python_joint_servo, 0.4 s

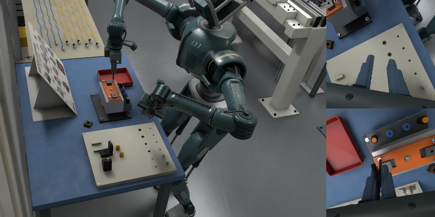R joints 114 30 -111 106 -71 77 77, 427 -100 159, 0 1 -100, 13 99 0, 5. L joints 103 75 -101 122 114 -69 -87, 369 220 156, 0 -48 -88, -77 56 -31, 24. Torso joints 413. Base. Camera 821 1250 1155, -34 -68 -65, -93 34 13
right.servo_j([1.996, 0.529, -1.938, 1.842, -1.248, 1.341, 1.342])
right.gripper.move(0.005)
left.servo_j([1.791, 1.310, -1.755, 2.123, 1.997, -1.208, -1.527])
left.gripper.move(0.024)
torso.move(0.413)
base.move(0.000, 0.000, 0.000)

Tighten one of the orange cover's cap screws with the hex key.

right.servo_j([1.932, 0.546, -1.857, 1.838, -1.291, 1.405, 0.426])
right.gripper.move(0.000)
left.servo_j([1.793, 1.309, -1.753, 2.122, 1.999, -1.211, -1.526])
torso.move(0.412)
